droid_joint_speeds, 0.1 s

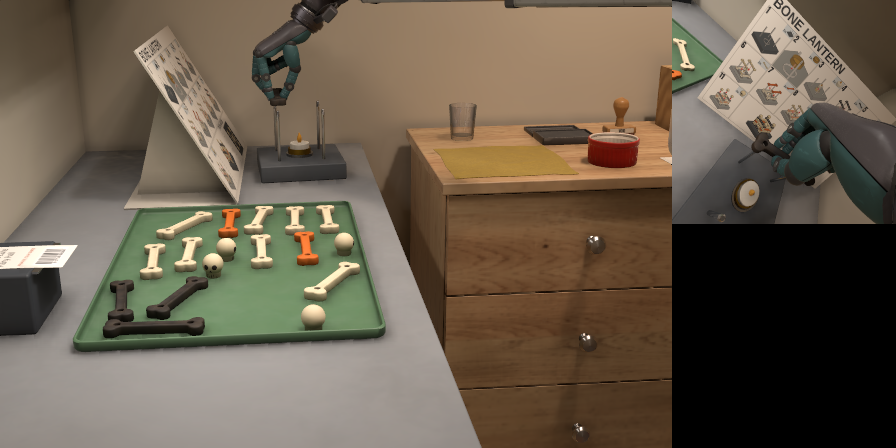R joints 21 87 280 31 -65 -58, 848 -208 156, 1 1 -100, 87 48 1, 9, tips 15 34 122, 23 58 122, 6 59 123, -8 29 65, -17 31 56. Torso joints 709. Base. Camera 110 1231 431, 38 -87 -31, -92 -39 -2

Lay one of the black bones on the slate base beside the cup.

[0.00, -0.03, -0.002, 0.01, 0.03, -0.02, 1.00, 0.000, 0.000, 0.000, 0.000, 0.000, 0.000, 0.000, 0.000, 0.000, 0.000, 0.000, 0.000, 0.000, 0.000, 0.000, 0.000, 0.000, 0.000, 0.00]
